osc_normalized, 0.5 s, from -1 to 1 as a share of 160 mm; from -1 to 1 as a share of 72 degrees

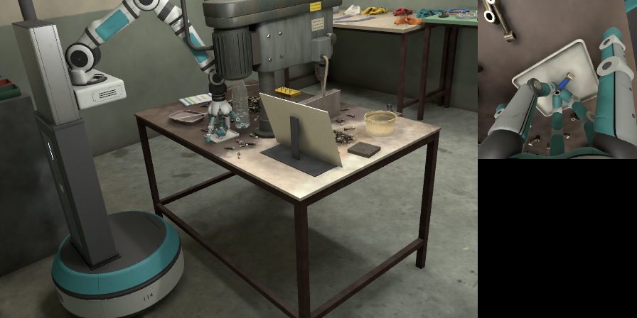R 485 -297 18, -3 0 -100, -5 100 0, 7, tips 0 -11 146, 99 -32 140, 7 9 146, -7 9 145, -100 -33 140. Base. Camera -489 -1823 728, 51 75 -42, 80 -60 -9

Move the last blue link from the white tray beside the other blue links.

[0.042, 0.081, 0.152, -0.006, -0.004, -0.135, 1.00, 0.000, 0.000, 0.000, 0.033, -0.006, -0.013, 0.000, 0.000, 0.000, 0.000, 0.000, 0.000, 0.016, 0.005, 0.012, 0.000, 0.000, 0.000]
